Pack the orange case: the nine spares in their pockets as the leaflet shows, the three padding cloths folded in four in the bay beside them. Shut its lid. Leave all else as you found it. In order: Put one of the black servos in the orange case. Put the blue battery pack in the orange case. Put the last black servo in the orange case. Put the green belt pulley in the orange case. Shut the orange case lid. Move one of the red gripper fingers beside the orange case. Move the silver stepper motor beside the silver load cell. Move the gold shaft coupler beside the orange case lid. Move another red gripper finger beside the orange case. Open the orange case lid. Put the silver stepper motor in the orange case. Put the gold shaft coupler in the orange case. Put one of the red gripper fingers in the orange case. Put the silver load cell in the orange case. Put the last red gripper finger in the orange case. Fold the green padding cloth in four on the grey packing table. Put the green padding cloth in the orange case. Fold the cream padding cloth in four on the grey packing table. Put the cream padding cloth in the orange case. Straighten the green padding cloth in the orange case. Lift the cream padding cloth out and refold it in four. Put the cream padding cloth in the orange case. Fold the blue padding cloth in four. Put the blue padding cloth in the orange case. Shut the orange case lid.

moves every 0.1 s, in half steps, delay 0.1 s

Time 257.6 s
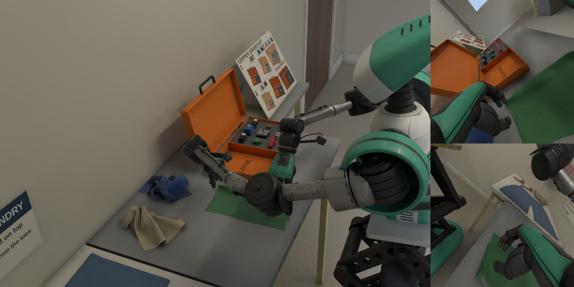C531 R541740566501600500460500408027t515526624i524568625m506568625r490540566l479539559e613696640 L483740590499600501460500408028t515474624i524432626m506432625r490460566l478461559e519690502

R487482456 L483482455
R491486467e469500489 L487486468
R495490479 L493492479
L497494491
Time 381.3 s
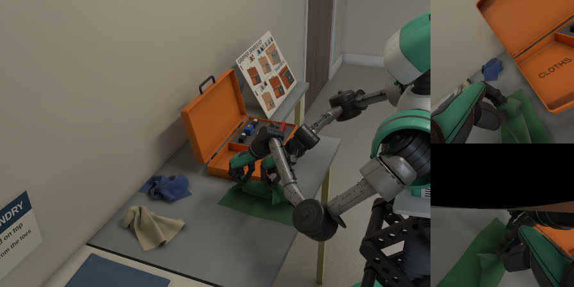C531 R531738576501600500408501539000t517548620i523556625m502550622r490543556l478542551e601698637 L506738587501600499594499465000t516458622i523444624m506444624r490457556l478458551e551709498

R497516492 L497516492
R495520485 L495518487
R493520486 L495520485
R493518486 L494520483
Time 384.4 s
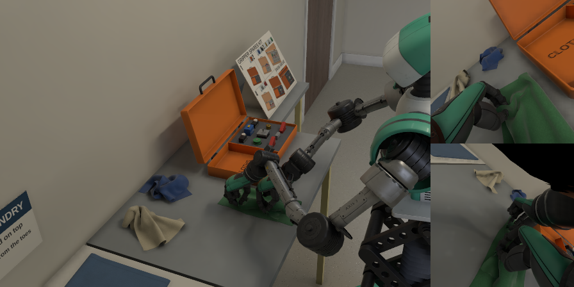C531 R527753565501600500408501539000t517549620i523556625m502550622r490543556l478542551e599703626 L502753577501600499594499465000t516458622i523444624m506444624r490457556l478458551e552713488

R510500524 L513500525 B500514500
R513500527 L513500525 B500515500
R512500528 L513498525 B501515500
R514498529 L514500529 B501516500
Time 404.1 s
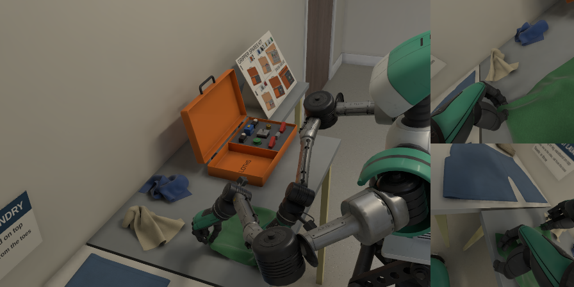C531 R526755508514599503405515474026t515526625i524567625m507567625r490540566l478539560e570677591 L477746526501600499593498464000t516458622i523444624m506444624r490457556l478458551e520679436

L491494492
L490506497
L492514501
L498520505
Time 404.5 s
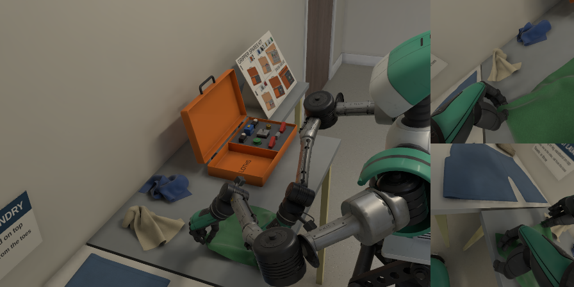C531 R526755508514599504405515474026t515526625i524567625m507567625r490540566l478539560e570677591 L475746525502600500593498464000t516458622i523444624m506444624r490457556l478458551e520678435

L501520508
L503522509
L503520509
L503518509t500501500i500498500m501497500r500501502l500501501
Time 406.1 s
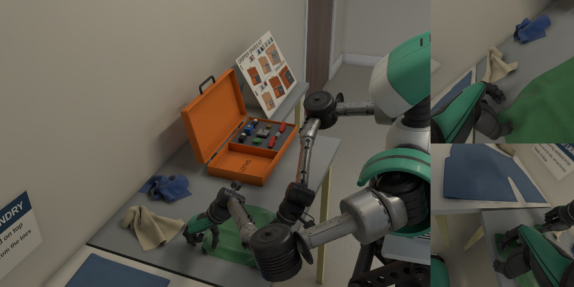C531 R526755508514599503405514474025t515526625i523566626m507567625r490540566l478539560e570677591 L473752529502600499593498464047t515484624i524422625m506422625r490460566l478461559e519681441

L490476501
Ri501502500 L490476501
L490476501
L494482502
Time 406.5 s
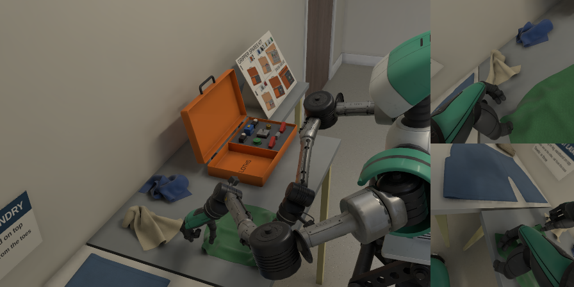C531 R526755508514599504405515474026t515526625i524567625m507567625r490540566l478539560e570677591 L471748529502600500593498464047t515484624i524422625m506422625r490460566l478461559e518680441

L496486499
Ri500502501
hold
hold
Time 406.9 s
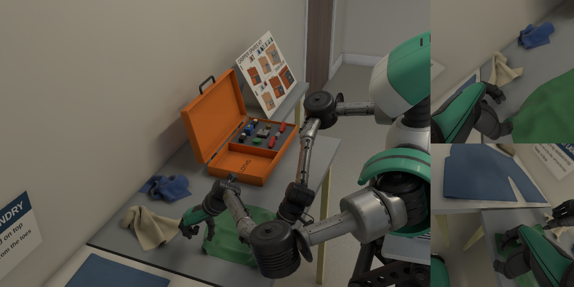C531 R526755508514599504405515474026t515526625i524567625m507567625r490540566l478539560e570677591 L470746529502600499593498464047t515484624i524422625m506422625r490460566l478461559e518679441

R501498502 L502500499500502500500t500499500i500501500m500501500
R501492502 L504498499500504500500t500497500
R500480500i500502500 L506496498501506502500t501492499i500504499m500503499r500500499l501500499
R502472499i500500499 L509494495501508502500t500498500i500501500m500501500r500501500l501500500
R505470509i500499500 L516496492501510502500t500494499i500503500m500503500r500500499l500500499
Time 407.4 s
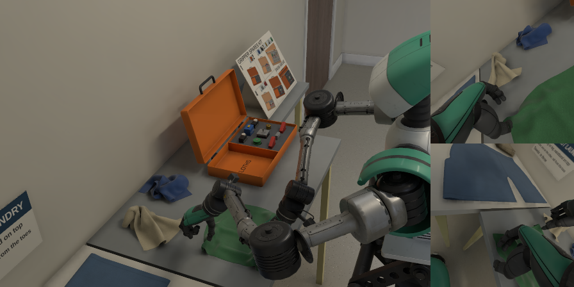C531 R526752509515599504405515474027t515526625i524569626m507567625r490540566l478539560e570676591 L471745529501600500592499461040t515479624i523425625m506424625r490460566l479461559e518679440

R510472524501500497500i500499500 L520496489500512500500t499503501i500500501m500500501r500500501l500500501
R517480545i500499500e521478542 L528500488500512500500t500502500
R526488563e531478555 L531500485500512500500
R532492574e542480566 L537502483500510500500
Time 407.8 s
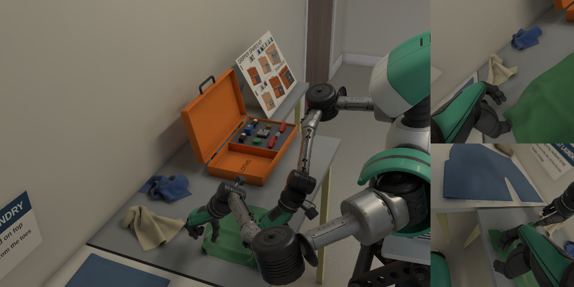C531 R529748515515599504405516474026t515526625i524567626m507567625r490540566l478539560e572673596 L475745527500600500589500454041t515480624i524425626m506425625r490460566l479461560e519678436

R535494579e549484568 L537502483500510500500t500501500
R534494579e555486568 L539502484502512499500
R534494579500500500500e560486564 L537502483502512499500
R533496578e562488559 L537502483500510500500
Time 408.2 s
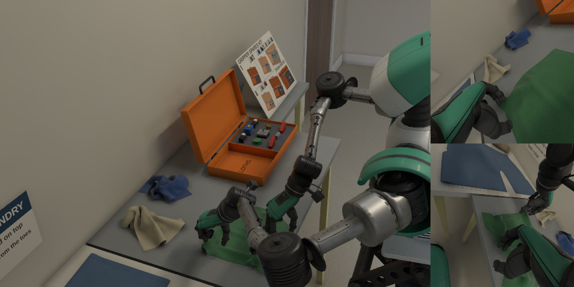C531 R536746530515599504405516474026t515526625i524567625m507567625r490540566l478539560e582669609 L483745524500600500585500447042t515481624i524425626m506425625r490460566l479461560e522677430

R531500572e562488553 L535504484500510500500
R523506562e552492539 L528504488499508498500
R519512549 L520504489
R512520536 L513506494
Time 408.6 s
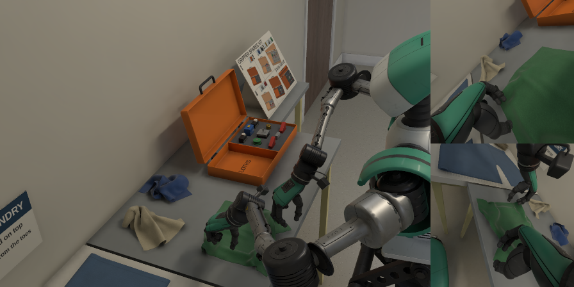C531 R542747544515599504405515474026t515526625i524567625m507567625r490540566l478539560e594667620 L489746521500600500582500442042t515481624i524425626m506425625r490460566l479461560e524677425

R507522525 L505506496500500500500
R506524517 L504506499
R504522511 L502506499
R501518504
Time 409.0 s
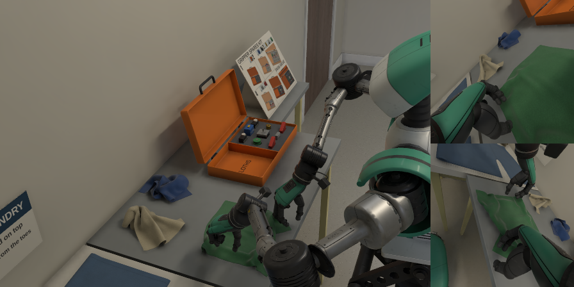C531 R544751549515599504405516474026t515526625i524567625m507567625r490540566l478539560e599669623 L490747520500600500582500442042t515481624i524425626m506425626r490460566l479461560e525677424

R500516500 L500504500
R500514500 L500504500
R500510500
hold
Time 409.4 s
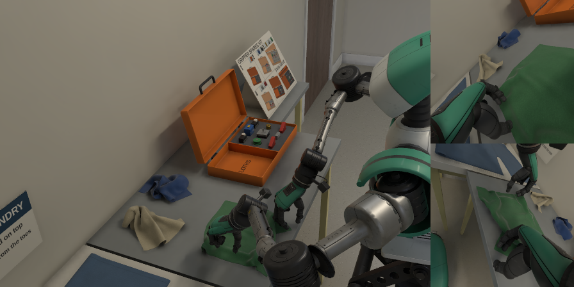C531 R543755549516599504405516474026t515526625i524567625m507567625r490540566l478539560e599671623 L490748520500600500582500442042t515481624i524425626m506425625r490460566l479461560e525678424

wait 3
R500502500
hold
hold
R506502504
R510502511
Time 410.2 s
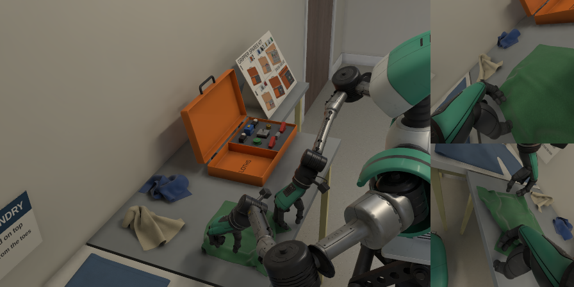C531 R543755549515599504405516474025t515526625i524567625m507567625r490540566l478539560e599671623 L490748520500600500582500442042t515481624i524425626m506425625r490460566l479461560e525678424

R515502518i500501501
R517500519
R517500519
R517500519i500501500
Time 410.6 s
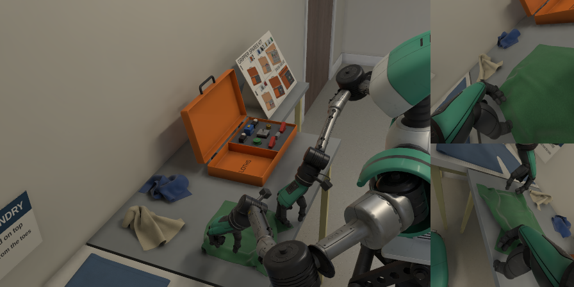C531 R546755552515599504405515474026t515526625i524567626m507567625r490540566l478539560e603671625 L490748520500600500582500442042t515481624i524425626m506425626r490460566l479461560e525678424

R515500520
R515500520
R515500518
R517498518
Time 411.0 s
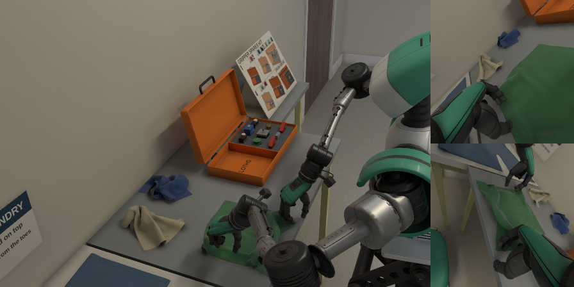C531 R549755556515599504405516474026t515526625i524568626m507567625r490540566l478539560e608670627 L490748520500600500582500442042t515481624i524425626m506425626r490460566l479461560e525678424

R515498518
R515500518
R517502518
R517502518i500499500
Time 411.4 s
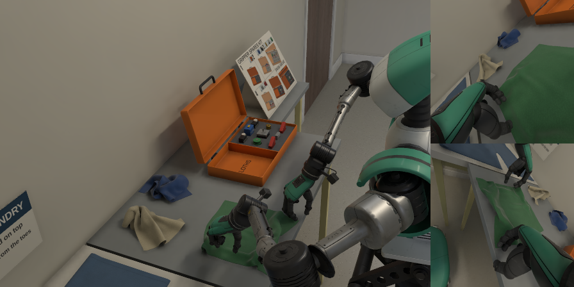C531 R553755560515599504405516474026t515526625i524568626m507567625r490540566l478539560e613670629 L490748520500600500582500442042t515481624i524425626m506425625r490460566l479461560e525678424

R514502516
hold
hold
hold
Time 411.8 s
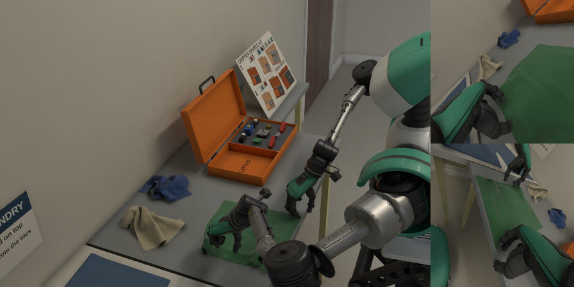C531 R555755562515599504405516474025t515526625i524567626m507567625r490540566l478539560e618669630 L490748520500600500582500442042t515481624i524425626m506425625r490460566l479461560e525678424

R500496500t500499500i500501500m500501501 Lt500501500i500499500m500499500
R498490501t500493499i500508499m500507500 L502500499500498500500t500503500i500497500m500497500
R496480501t500490500i500513499m500511500 L506498500501496502500
R492474503501502502500t500491500i500510500 L508498499501494502500t500502500
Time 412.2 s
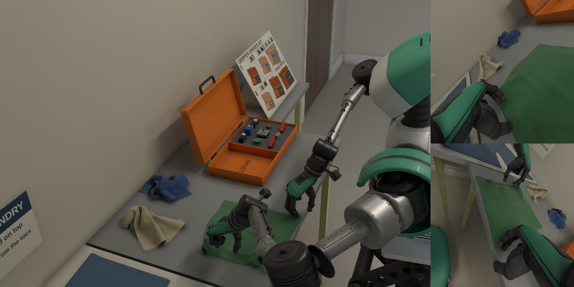C531 R555754562515599504405516474032t515523624i524571625m507571625r490540566l478539560e618669630 L490748520500600500582500443045t515483624i524423626m506423626r490460566l479461560e525678424

R482474504501508502500i500505500 L508500497
R470478506501514504500 L506502498500496500500
R456486509500522506500i500499500 L506502498
R446494510501528508500e467500490 L506502498500498500500
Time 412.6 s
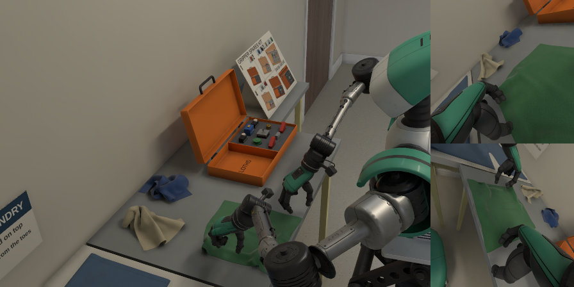C531 R550749563514599503403514481047t515516624i524578625m507578625r490540566l478539560e617668630 L492748520500600501584501446047t515484624i524422626m506422626r490460566l479461560e525678424

R443498511501532508500 L506502498
R439496513501534508500 L506502498
R439498513501536508500 L506502498
R438498511501534510500 L504502499
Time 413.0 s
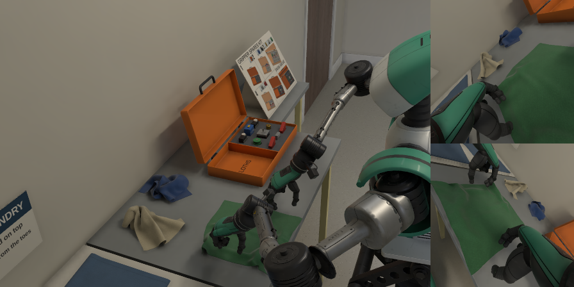C531 R538749566509600501400509503047t515516624i524577625m507578625r490540566l478539560e610669628 L493749519499600501584501446047t515484624i524422626m506422626r490460566l479461560e525679424

R440498510501532510500 L504502499
R443500511501530510500 L504502499
R451504511501526508500e466508482 L504504499
R461510509500518506500 L504508499
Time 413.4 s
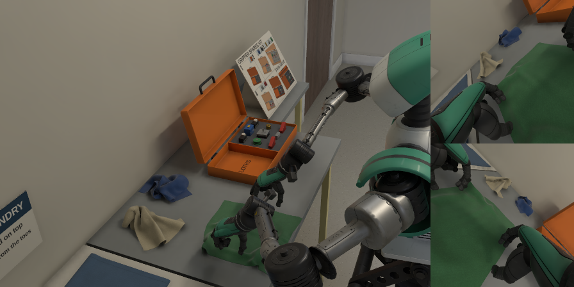C531 R526749568503600501403503525047t515516624i524577625m507578625r490540566l478539560e602672624 L494749519500600501584501446047t515484624i524422626m506422626r490460566l479461560e525679423

R475514507 L504510499
R485518505 L502510499
R491518503500500500500 L502510499
R496516501 L502512499
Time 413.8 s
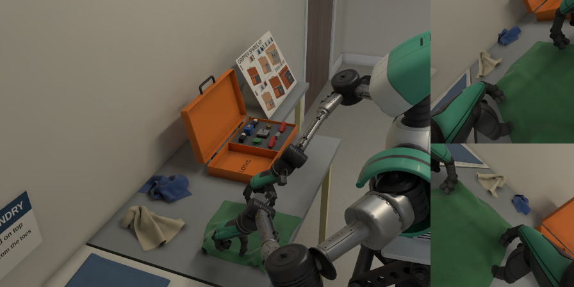C531 R521752570501600500405501531047t515516624i524577625m507578625r490540566l478539560e598673622 L494752519499600501584501446047t515484624i524422626m506422626r490460566l479461560e526680423

R498514501 L500512500
R500512500 L500512500
R500510500 L500508500
R500506500 L502506499
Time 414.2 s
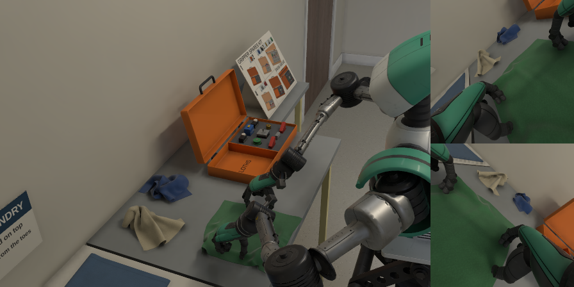C531 R520755570501600500405501531047t515516624i524577625m507578625r490540566l478539560e598675621 L494754519500600500584501446047t515484624i524422626m506422626r490460566l479461560e526681424

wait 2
L500500500
Lm500501500
hold
R500500500
R500504500 L500502500
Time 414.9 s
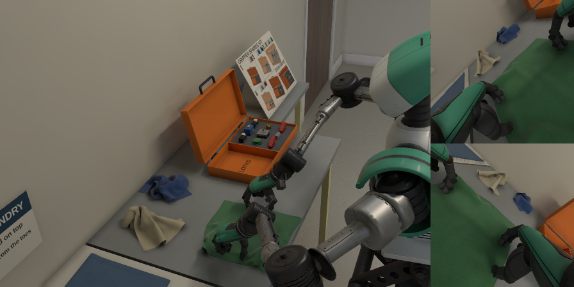C531 R520755570501600500405501531047t515516624i524577625m507578625r490540566l478539560e598676621 L494755519499600501584501446047t515484624i524422626m506422625r490460566l479461560e526681424

R500506500 L500504500
R502508499 L500506500
R502508499
Li500500499
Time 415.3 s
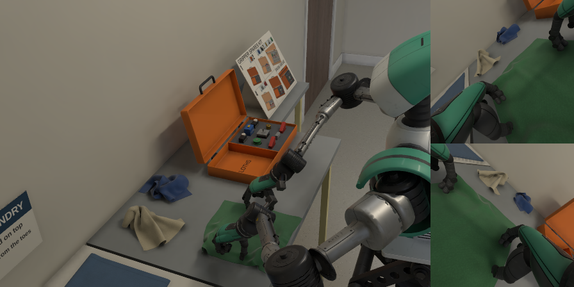C531 R520756570501600501405501531047t515516624i524577625m507578625r490540566l478539560e598676621 L494755519499600501584501446047t515484624i524422626m506423625r490460566l479461560e526681424

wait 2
Rt501503500i500499500m500499500 Lt500497500i500501500m500501500
Rt501509499i499496500m500496500r500500498l501501498 L500508500t501491499i500504500m500504499r500500498l500500498
R501506502t501516497i499493499m499493498r500500497 Lt501484498i500507500m500507499r500500497
Rt502518497i499492499m499492498l501500497 L499506498t502482497i499508499m500508498l501500497
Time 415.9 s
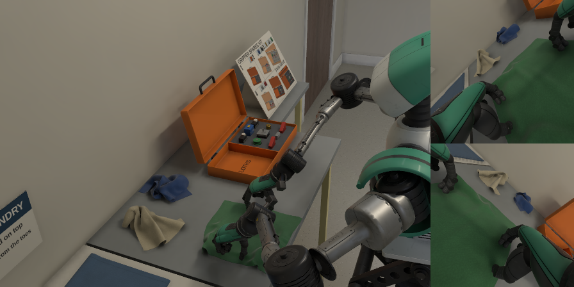C531 R521756570501600500405501531041t515520624i523575625m507576625r490541565l479539559e598676621 L494755519499600501584501446042t514481624i524425625m506425625r490460566l479461559e526681424

Rt501514497i500492499m500492498r500500497l501500497 Lt501485497i499508499m500508498r500500497
R502506499i500494500m500495500r500500497 Lt501493498i500507499m500506499r500500497l501499497
Rt500501501l500500498 Lt500500501i500504500
R504506499t499496502i500499500r500500497l500500498 L502506499t499504502i500501501m500500502r500500497l500500498
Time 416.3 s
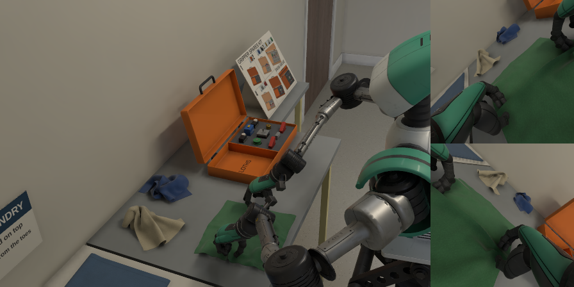C531 R520756570501600501405500531016t516536621i523567624m506567623r490540561l479539555e598676621 L494755519499600501584501446016t516465621i523433624m506434623r490460562l479460556e526681424

Rm500500501l500500498 Lt499505502r500500497l500500498
R502508499t499496501r500501498l500501498 Lt499504501m500500501r500499498
Rt500496501i500500501l500501499 Lt500503501i501500501
Rt500495501m500501501r500501501l500501501 Lt500503501i501499501r500499501l500500501
Rt500495502i501501501l500500501 Lt500503501m500499501
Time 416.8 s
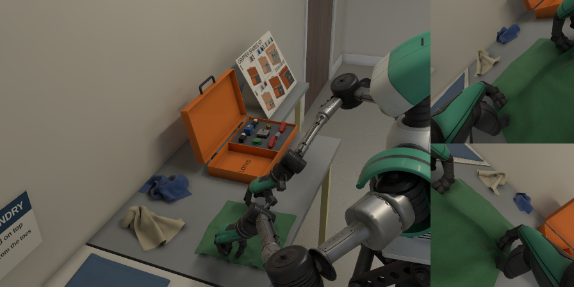C531 R520756570501600501405500531019t516533622i523566624m506567624r490541559l479540553e598676621 L494755519499600501584501446020t515469623i523434625m506434624r490459559l479460553e526681424

Rt500494502i501503501m500502501r500500503l500500502 Lt500505501i500497500m500498501r500500503l500501503
Rt499493502i501504501m500503501r500500504 Lt500507501i500495500m500496501r500500504l500501504
Rt499492501i500504501m500504501l501498504 Lm500495500l500501504
R503508501t499491501i500504501r500500503 L499506498t500507501i501496501m500495501r500500503l501500503
Rt500491501i500504501 Lt500507501i501497501m500495501
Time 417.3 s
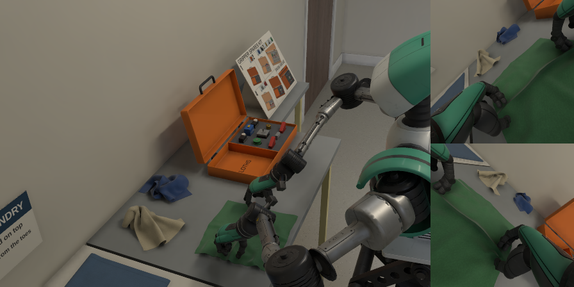C531 R520756570501600500405500531024t515529624i523568625m506569625r490541563l479540556e598676621 L494755519499600501584501446026t515472623i523431625m506432625r490459563l478461558e526681424

R503508501t500492501i501504500m501503501r500500502l500500502 Lt500507501r500500502
Rt500493501i501504500r500499501 Lt500506501r500501501l500500501
Rt500501500i500499500m500499500r500499501 Lt500498500i500501500m500501500
Rt501508499i499494499m500496499r500500499l500501500 Lt501490499i499505499m500504499r500500499l500500499
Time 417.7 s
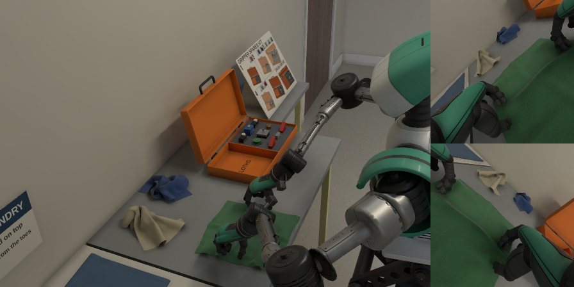C531 R520756570501600500405501531033t515523624i524571625m507571625r490541565l479538559e598676621 L494755519499600501584501446033t515477624i524429625m506429625r490459566l479461559e526681424

Rt501515497i499491498m499493498r500500497l501501498 Lt501484496i499508498m500507498r500500497l500500497
R500506500t502518496i499491498m500493498 Lt501483496i499508498m500508498l501500497
Rt501514496i500493498m500494498r500500497l501500497 Lt501488497i499507499r500500497
R500504500t501508498m500496499r500500497 Lm500504499r500500497l501499498
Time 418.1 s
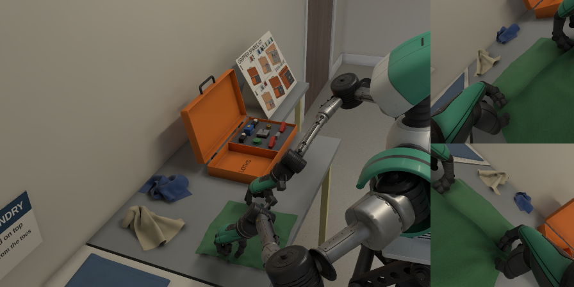C531 R520756570501600500405501531014t516535622i523563624m506565624r490540563l479539558e598676621 L494755519499600501584501446013t516463621i523436624m506435623r490460563l479461557e526681424

R503506501t500503500i500497500l500500498 Li500503500m500503500l500500498
Rt500499501i500499501m500499501r500500497l500500498 L502506499t500501501r500500497l500500498
Rt499496502i500500502m500501502l500500498 Lt499504502i501500501m500500501r500500497l500500498
R502506499t499495502r500500497l500501498 Lt499505502m500499501l500499498
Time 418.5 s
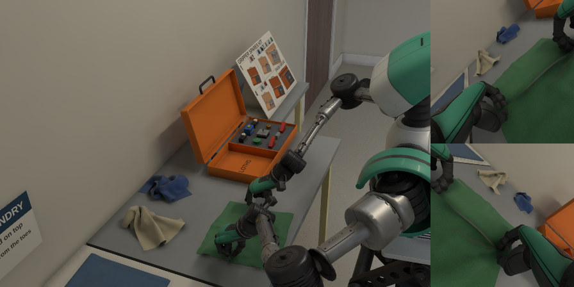C531 R520757570501600500405501531003t516542621i523559623m506561623r490540560l479539555e598676621 L494755519499600501584501446003t516458620i523440623m506440623r491460560l479461555e526681424

R502508499t499495502r499501498 Lt499505502i501498501r499499499
Rr499502499 L501508497t499504501m500499501r499498500
Rt500497501i501502501r499501501 Lt500503501i500498501m500499501l500500501
R503508501t500495502i501503501r500500502l500500502 Lt500505501i500497501m500498501r500500503
Rt500496502r500499508l500499507 L500506500t500504501i500496501r500501507l500501506
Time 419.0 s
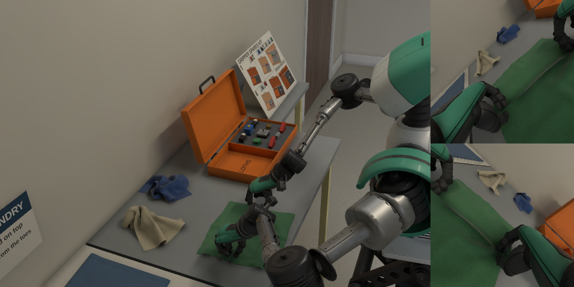C531 R520756570500600501405500531007t516538622i523559624m506561624r490542558l479540553e598676621 L494755519499600501584501446008t515463622i523441624m506439624r490459559l479460553e526681424

Rt500501500i500501500m500499500r500499506l500499505 Lt500497500i500499501m500501500r500501505l501501504
R502508499t500505499i500498500m500497500r500500501l501500500 Lt501490498i500502500m500504499r500500501l501500501
R500506500t500503499 Lt501487496i500504499m500506498r500500497l501499498
Rt501507498i499496499m500496499 Lt501489496i500505498
